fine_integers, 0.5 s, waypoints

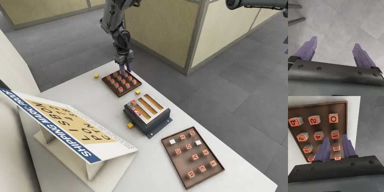R -167 -404 49, 0 0 -100, 25 97 0, 34. L 532 -57 217, 0 0 -100, 0 100 0, 94. Camera 257 -915 561, -34 57 -74, 87 50 -2
-16660,-40441,4852,4011,31148,-1,3372,53159,-5749,21702,-4,31412,-3,9400

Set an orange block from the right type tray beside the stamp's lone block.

-16737,-40445,2712,4036,31179,-4,1172,53147,-5753,21720,-2,31412,-2,9400
